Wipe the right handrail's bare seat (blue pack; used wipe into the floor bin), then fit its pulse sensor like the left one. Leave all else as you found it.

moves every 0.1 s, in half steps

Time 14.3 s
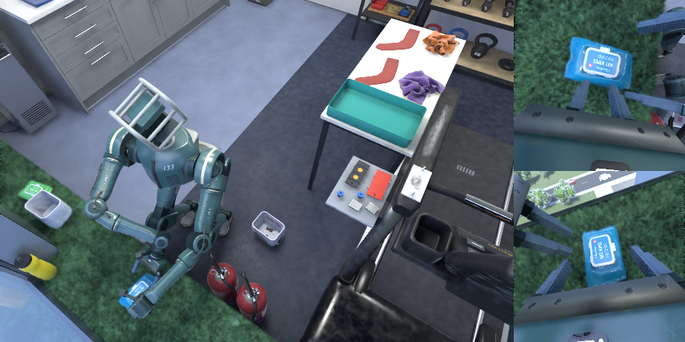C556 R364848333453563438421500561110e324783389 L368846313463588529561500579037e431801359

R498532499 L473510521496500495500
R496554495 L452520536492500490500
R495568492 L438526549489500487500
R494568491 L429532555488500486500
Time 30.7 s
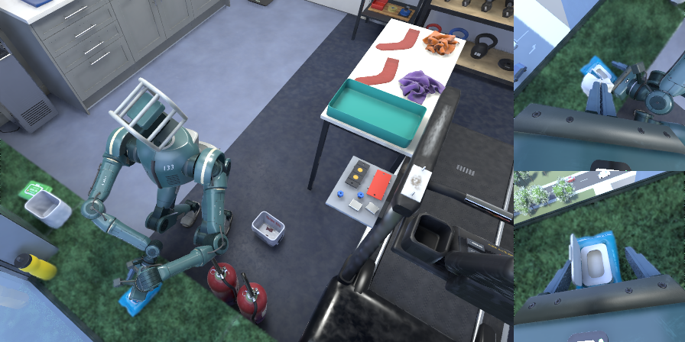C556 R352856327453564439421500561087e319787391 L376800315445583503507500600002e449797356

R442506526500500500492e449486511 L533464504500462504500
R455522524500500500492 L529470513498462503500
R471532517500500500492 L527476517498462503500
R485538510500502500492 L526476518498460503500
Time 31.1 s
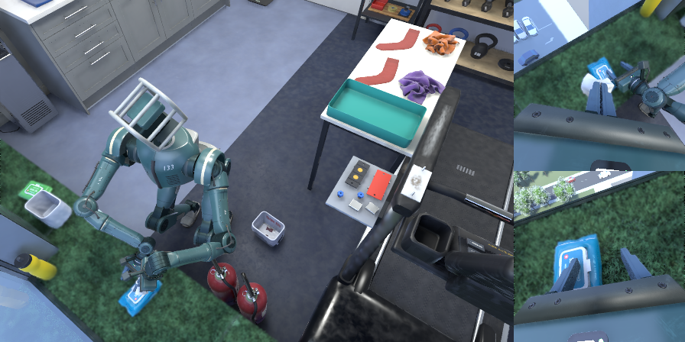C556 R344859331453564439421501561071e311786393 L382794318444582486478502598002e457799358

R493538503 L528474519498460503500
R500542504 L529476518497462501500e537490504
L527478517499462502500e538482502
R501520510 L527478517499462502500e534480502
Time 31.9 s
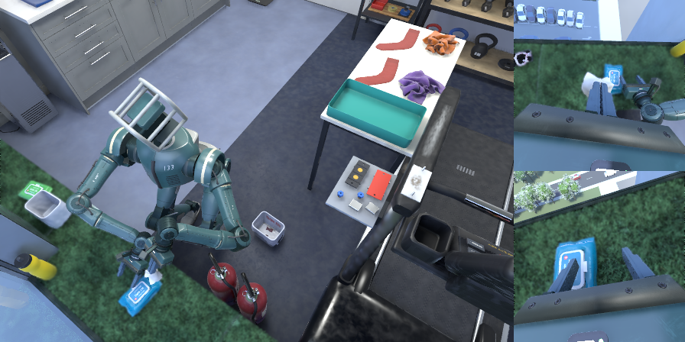C556 R341853336458565436417501555080e305782395 L395784326459579454429504570002e472792359

R440454557506470501500 L531474521499460502500e535442500
R427460566506464501500 L531476521499460502500e528440500
R427462570506462501500 L531476521498462503500e520440502
R428464569505464499500 L531476521498462503500e517442503
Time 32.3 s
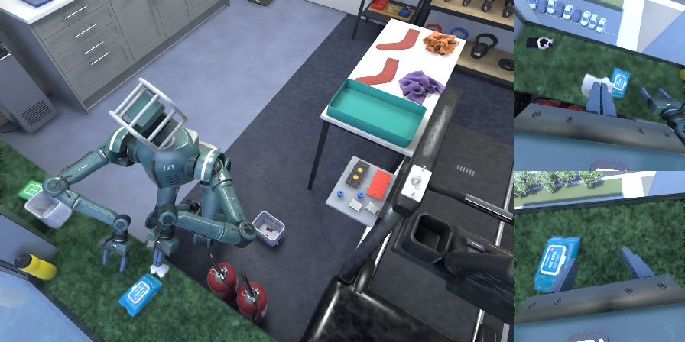C556 R327844350476567430405498532080e283770409 L401779331472577443412503547002e479779360

R427464570505464499500e391474642 L532474524496460502500e515434502
R427464570505462499500e399502670 L532474524497460501500e507436504
R427464570506462501500e421514688 L532476524499462502500e506438506
R427464570506464501500e447518692 L533476522498462503500e504438509
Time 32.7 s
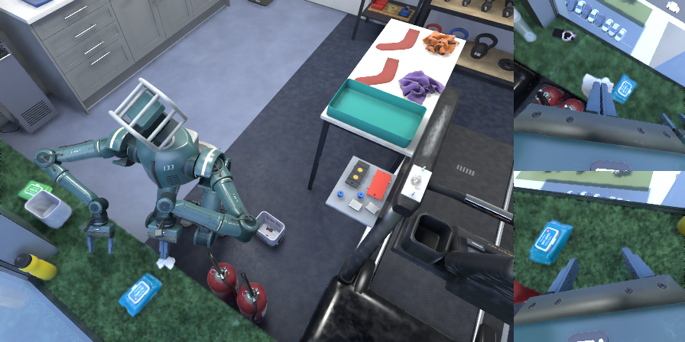C556 R311837365496571429400499504080e262768443 L408773336488576436402502520002e481766361

R431466568504466500500e475520684 L531476521496464502500e501440510
R435470561504468500500e498518662 L530478520497466501500e498450508
R440472557504470500500e512518638 L525482520499468502500e497452510
R449474549503474499500 L522484518499474502500e500454512
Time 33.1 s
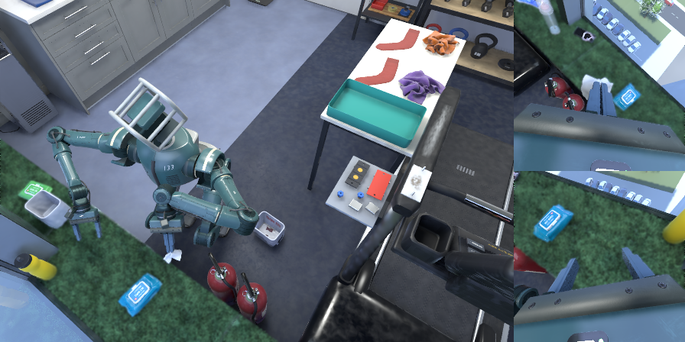C556 R298830378512572432402500482080e260772478 L414769341503574433400500496002e481755363

R463480538503480499500 L518486513499480502500e502460513
R478490524502486501500 L512492507499486502500e501474510
R490498513 L505498503e501488505
L502500501
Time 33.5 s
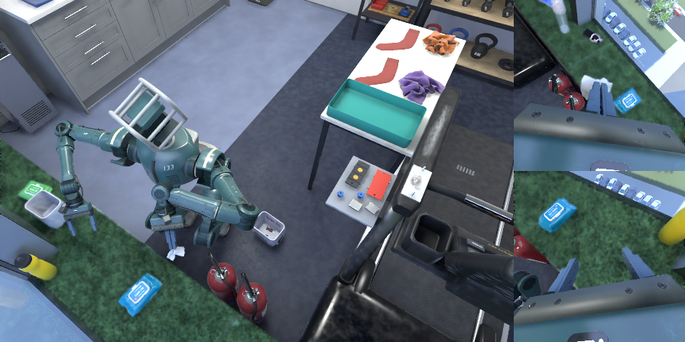C556 R294828382518573434403500474080e263775489 L416768342508574433401500488002e482749365

hold
hold
hold
hold
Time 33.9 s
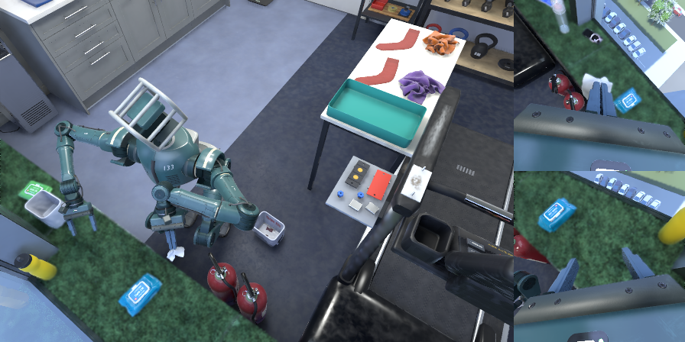C556 R294828382518573434403500474080e263775489 L416768342508574433401500488002e482749365

hold
hold
hold
hold
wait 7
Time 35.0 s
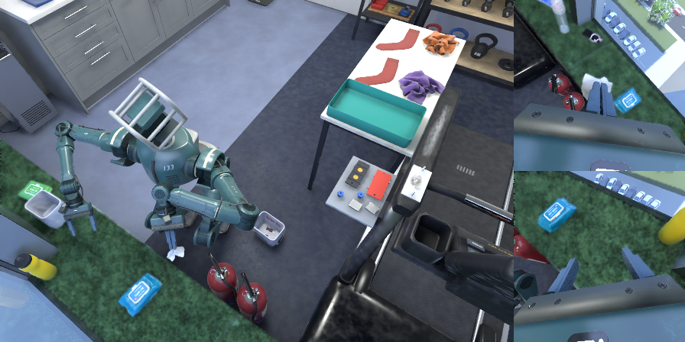C556 R294828382518573434403500474080e263775489 L416768342508574433401500488002e482749365

B497501505
B493502515
B487503526
B482505537
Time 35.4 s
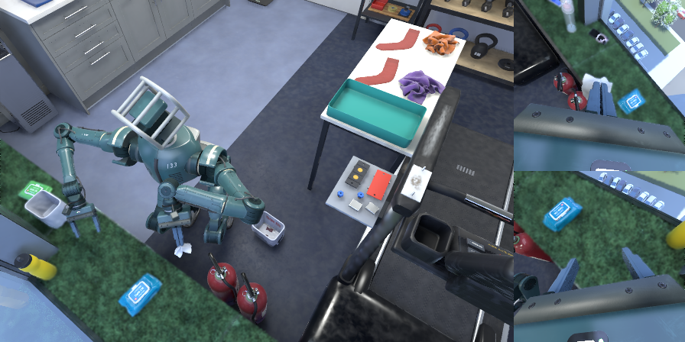C556 R301828380521573435405500469080e264775486 L424768347511574434402500483002e487749371

B477506547
B472507557
B468507565
R500498500 B465508570
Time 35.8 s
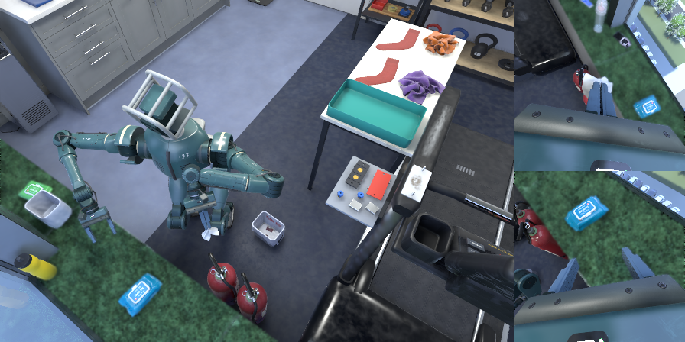C556 R322828376532573440412500453080e267775475 L450768365523574437406500466002e506749397

B462508575
B461509579
B460509581
B461508579
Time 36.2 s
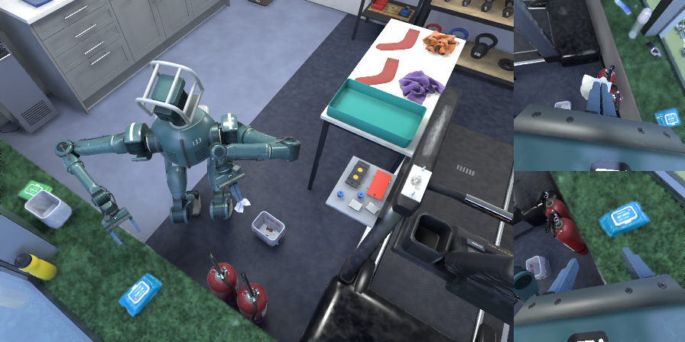C556 R351828376545573449425500434080e274775460 L478768395537574444416499445002e525749439

L498500499501498498500 B461508578
B463508574
B467508568
B470507562
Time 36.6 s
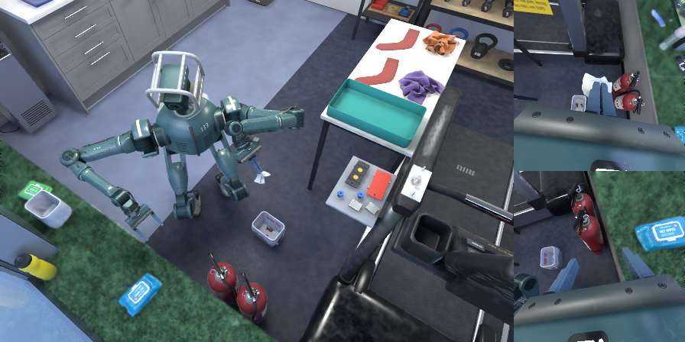C556 R377828382555573460441500419080e285775448 L497768428548574454431500428002e534749482

L500500500 B473506555
B478505544
B483504534
B489503523
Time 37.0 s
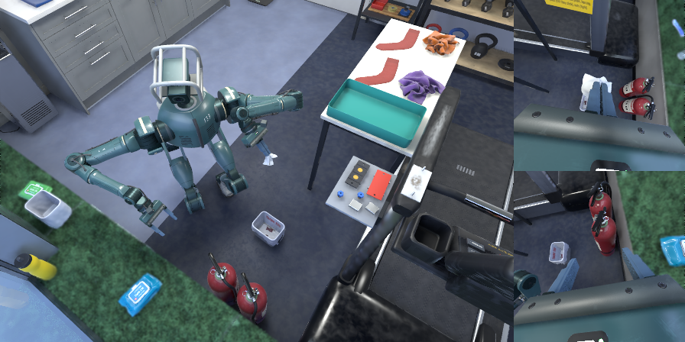C556 R391828389560573467452500413080e292775441 L505768449554574460440500420002e534749509

B495502512
B499502506
B502505508
B503509516
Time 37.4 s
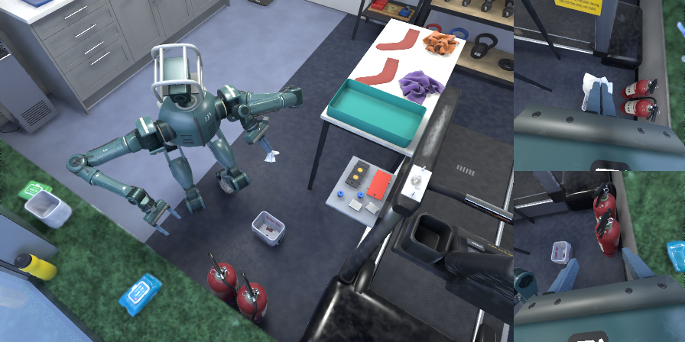C556 R396828389561573468454500411080e295775439 L508768453555574462442500418002e535749515

B504514525
B504519534
B505523541
B507527548
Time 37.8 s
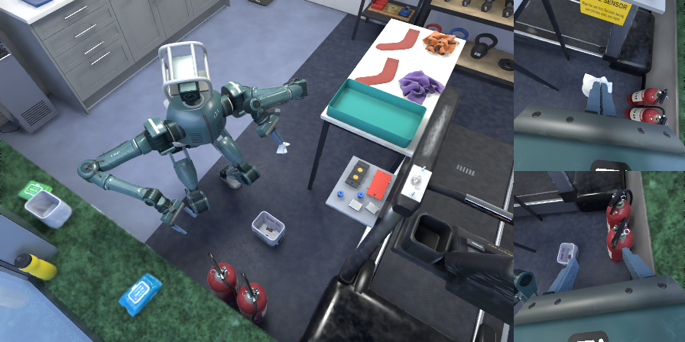C556 R418828391564573475464500407080e310775431 L522768466559574468451500413002e542749529

B508530554
B508533558
B508535563
B508537566
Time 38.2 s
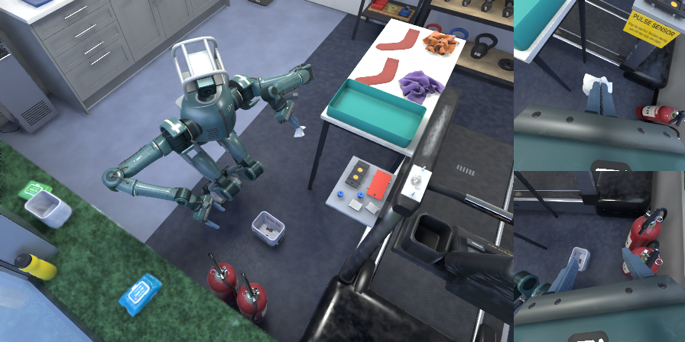C556 R454828400567573487481500402080e339775420 L543768492564574478468500405002e551749556

B508538569
B509539569
B509539570
B509538568
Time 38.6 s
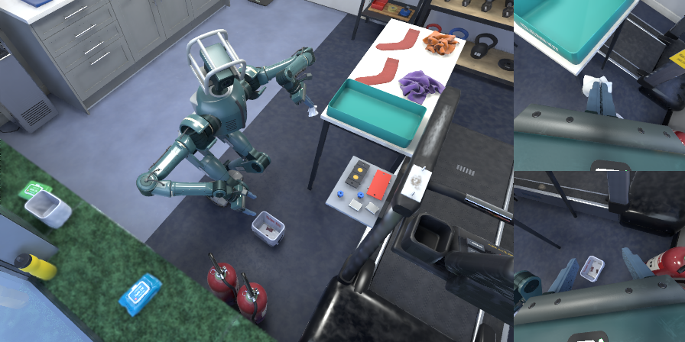C556 R493828417568573501501500400080e376775414 L561768525567574492488500401002e556749590

B508537567
B508536564
B508533559
B508530555
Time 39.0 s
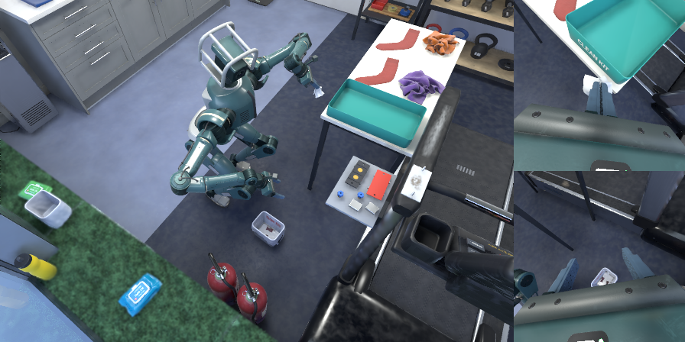C556 R524828439567573513520500402080e411775415 L571768559567574504506500400002e554749622

B507527549
B506523542
B505519534
B504515526
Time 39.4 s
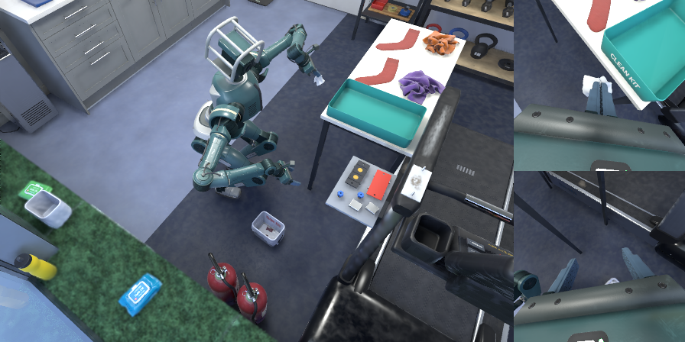C556 R541828456565573521531500405080e434775419 L574768580566574512518500402002e549749643

B502510518
B501505510
hold
hold
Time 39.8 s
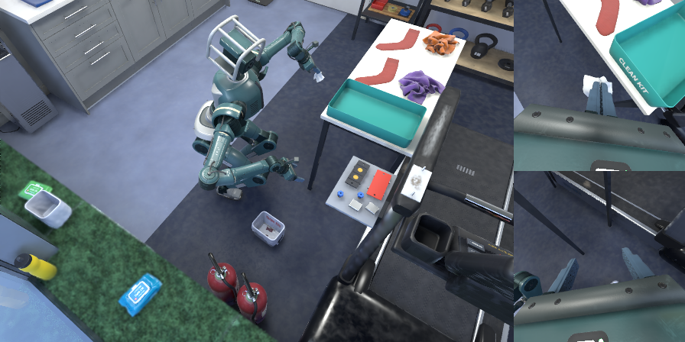C556 R545828460564573523534500406080e440775421 L575768585566574514520500402002e547749648

hold
hold
hold
R500504500 L500504500
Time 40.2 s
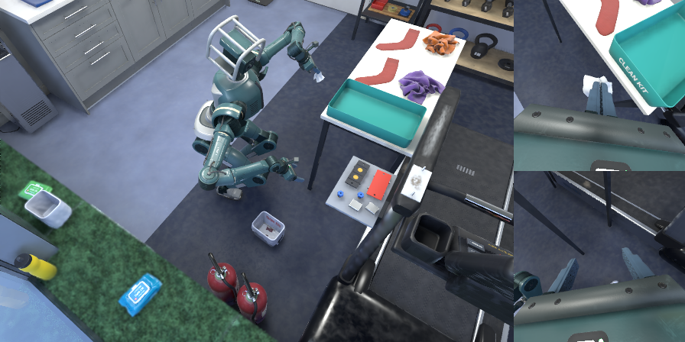C556 R544828460564573523533500406080e440775421 L575768585566574514520500402002e547749648

R500518500e500518500 L500518500e500518500
R500536500e500536500 L500536500e500536500
R500548500e500546500 L500548500e500546500
R500550500e503544499 L500550500e500546500
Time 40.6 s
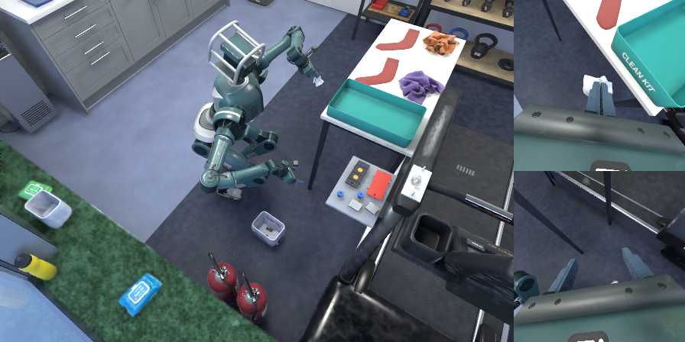C556 R544836460564573523533500406080e440781421 L574776585566574514520500402002e547755648

R500548500e500544500 L500548500e500546500
R500540500e500546500 L500540500e500544500
R500522500e497536501 L500522500e498530499
Le500512500
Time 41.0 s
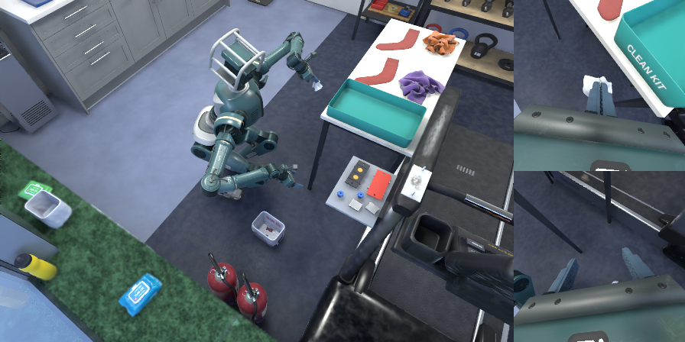C556 R545843460564573523533500406080e440790421 L575783585566574514520500402002e547764648

hold
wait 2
R500502500
hold
hold
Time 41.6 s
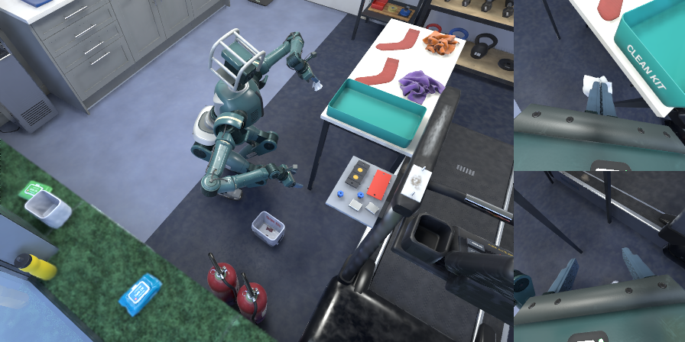C556 R545843460564573523533500406080e440790421 L575783585566574514520500402002e547764648

hold
hold
hold
hold
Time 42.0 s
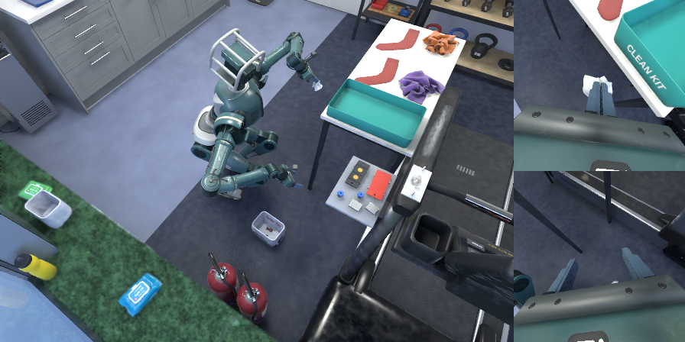C556 R545843460564573523533500406080e440790421 L575783585566574514520500402002e547764648

Re504492498
hold
hold
Re503492499 Le498500499
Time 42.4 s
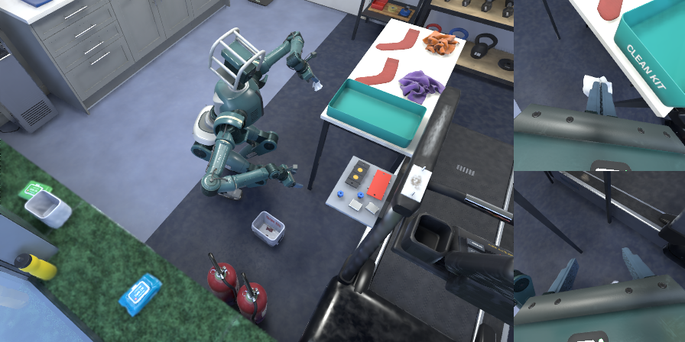C556 R544843460564573523533500406080e440788421 L575783585566574514520500402002e547763648

hold
hold
Re503492499 Le498500499
hold
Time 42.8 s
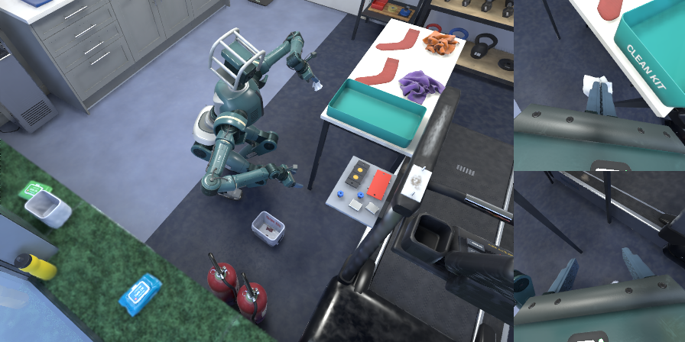C556 R545842460565573523533500406080e441787421 L575783585566574514520500402002e547763648

hold
Re503490499 Le498500499
hold
hold
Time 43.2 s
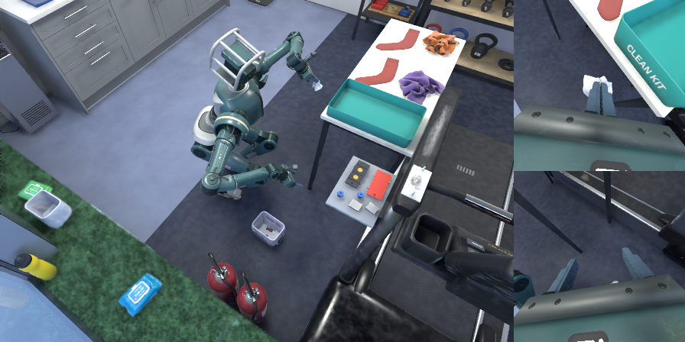C556 R544843460564573523533500406080e441786421 L575783585566574514520500402002e547763648

Re503490499 Le500500500
hold
hold
Re503488499 Le500500500
